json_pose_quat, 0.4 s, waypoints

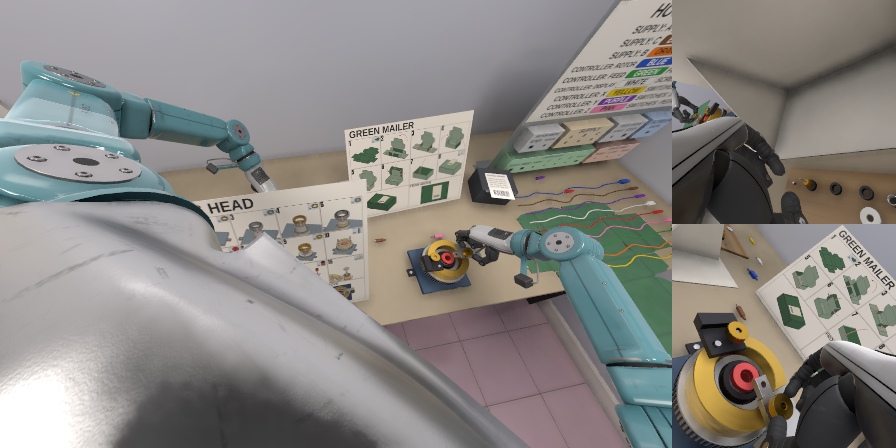R 519 -79 101, 0 -1 -100, 32 95 -1, 13, tips 17 28 106, 17 68 108, 7 43 73. L 282 460 106, 0 0 -100, 4 100 0, 11, tips 17 -28 107, 18 -66 107, 6 -44 74. Base. Head 39 58. Camera 86 43 674, 41 33 -85, 63 -78 0
{"right": {"position": [0.519, -0.079, 0.101], "rotation": [0.003, 0.160, 0.987, -0.005], "gripper": 0.013, "thumb": [0.017, 0.028, 0.106], "index": [0.017, 0.068, 0.108], "middle": [0.007, 0.043, 0.073]}, "left": {"position": [0.282, 0.460, 0.106], "rotation": [0.000, -0.021, -1.000, 0.001], "gripper": 0.011, "thumb": [0.017, -0.028, 0.107], "index": [0.018, -0.066, 0.107], "middle": [0.006, -0.044, 0.074]}, "base": [0.000, 0.000, 0.000], "head": [0.681, 1.017]}

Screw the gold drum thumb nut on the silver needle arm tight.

{"right": {"position": [0.519, -0.078, 0.102], "rotation": [0.001, 0.221, 0.975, -0.002], "gripper": 0.009, "thumb": [0.018, 0.031, 0.105], "index": [0.017, 0.064, 0.106], "middle": [0.007, 0.044, 0.073]}, "left": {"gripper": 0.012, "index": [0.018, -0.066, 0.108]}}
